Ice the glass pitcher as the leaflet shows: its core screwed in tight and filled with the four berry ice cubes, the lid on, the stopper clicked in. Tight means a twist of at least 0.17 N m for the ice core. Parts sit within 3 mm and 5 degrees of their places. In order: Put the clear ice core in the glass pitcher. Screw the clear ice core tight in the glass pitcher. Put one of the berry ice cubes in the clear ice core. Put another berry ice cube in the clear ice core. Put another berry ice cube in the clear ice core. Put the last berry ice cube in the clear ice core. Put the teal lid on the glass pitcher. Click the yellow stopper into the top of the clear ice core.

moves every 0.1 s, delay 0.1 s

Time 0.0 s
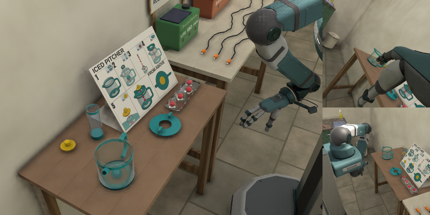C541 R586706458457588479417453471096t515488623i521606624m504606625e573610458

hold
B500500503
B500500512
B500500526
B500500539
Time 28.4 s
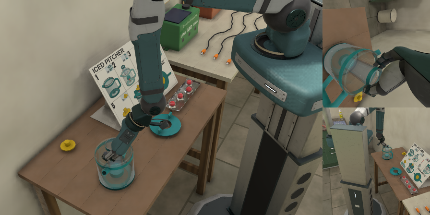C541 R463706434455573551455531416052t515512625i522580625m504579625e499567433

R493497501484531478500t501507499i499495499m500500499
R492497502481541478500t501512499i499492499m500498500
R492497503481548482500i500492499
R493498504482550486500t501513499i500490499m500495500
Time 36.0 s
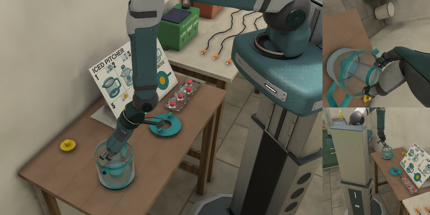C541 R463706434463578550450529418058t515510625i521583625m504583626e499566434

R499500501499501499500t500504500
R497498501492513487500i499500500
R494497501486525480500t500501500i500498500
R493497502482536477500t500505499i500495499m500498499
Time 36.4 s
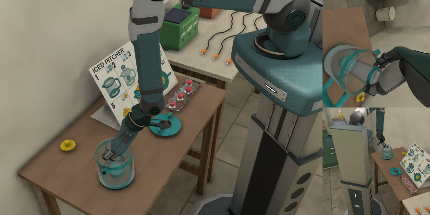C541 R463706434461577551451529418051t515513625i521580625m504578626e499567433

R492497503480544479500t501510499i500491499m500496499
R493497503480548483500t501512499i499491499m500496499
R494498504481550488500t501513498i499489499m500494499
R496499506482551492500
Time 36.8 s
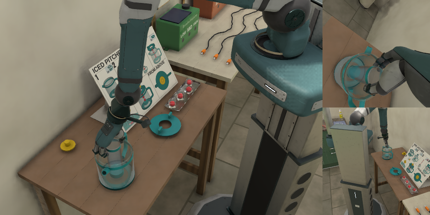C541 R462706435516594530416529455048t516515625i521579625m504577625e500563438

R498499506482552496500t500512499i500491499
R500499507482552499500t500510499i500492499m500496500
R502500507482552502500t499509499i499493499
R504500506481551505500t500508499i499495499m500497500
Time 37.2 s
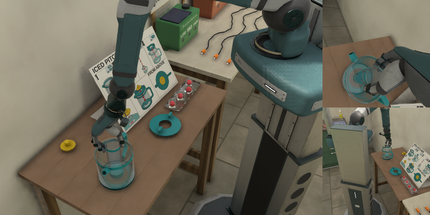C541 R461706435527595486406529516048t516514625i522578625m504577625e500563443

R506501505479550510500t500507499
R507502505477547515500t500506499i500496499
R508503503477541518500t500507499i500496500
R508503502479532520500t501510499m500496500
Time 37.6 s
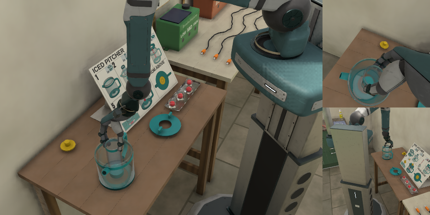C541 R462706436495588453426528562049t515513624i521577625m504578625e499565445

R506502500484521517500t501505500i500498500m500498500
R504502499491511510500t501500500i500501500m500499500
Rt501498500i500503500m500502500
R501500498t501496500i500505500m500504500
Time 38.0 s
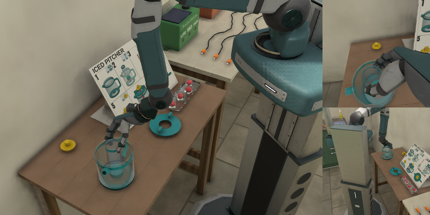C541 R462706437459571443443529577051t514512624i522577625m504579625e496574446

Rt501494500i500508500m499508500
Rt501496500m500508500
Ri499505500m500504500
hold
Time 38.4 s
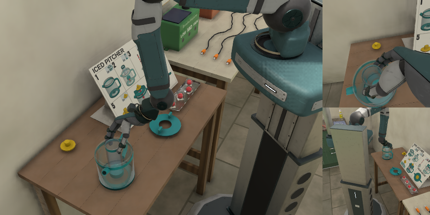C541 R463706436459571442443530577064t515507624i522584625m504586625e496575446

R499500500501499499500t500501500
R497499499507492492500
R495498498514482484500
R494497497520470480500
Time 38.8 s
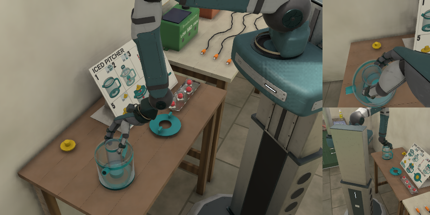C541 R462706436464574443441529575065t515507624i521586625m504587625e497573446

R493497497523460480500
R494497496523454484500
R495497495522451488500
R497498494520449493500
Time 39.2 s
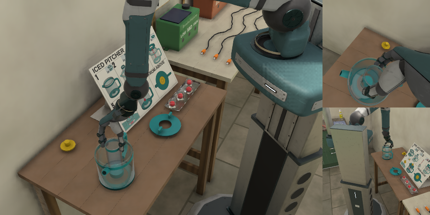C541 R462706436511593464416528547064t515507624i521587625m504587625e499564444

R499499493519448497500
R501500493518448500500
R502500494518448503500
R504501494518449507500
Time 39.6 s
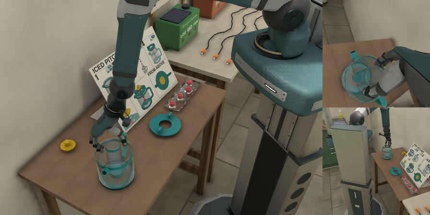C541 R461706435528596508405529486064t515507624i521587625m504587625e500563440

R506501495519450511500
R507502496520452516500
R507503498521455521500t500505500i500495500m500495500
R507504499519463523500
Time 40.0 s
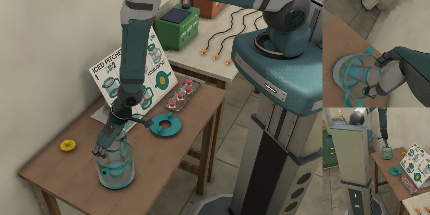C541 R462706435494590543431528433064t515507624i521587625m504587625e500563436

R506503500516473522500t500505500i500495500m500495500
R504502500509485515500t500504500i500495500m500495500
R502501500503495506500t500504500m500495500
R498499501495507493500t499500500i500499500m500501500
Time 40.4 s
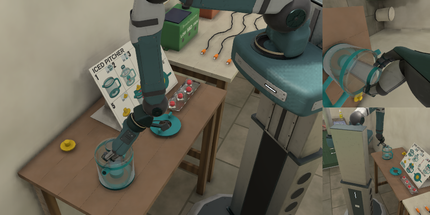C541 R463706434451571551454528416053t515512624i521581625m504581625e498570433

R495498501489518482500t500505500i500497500m500501500
R493496501483530477500t501510499i500494499m500499500
R492496502480540476500t501513498i500492499m500497499
R492497503479547480500
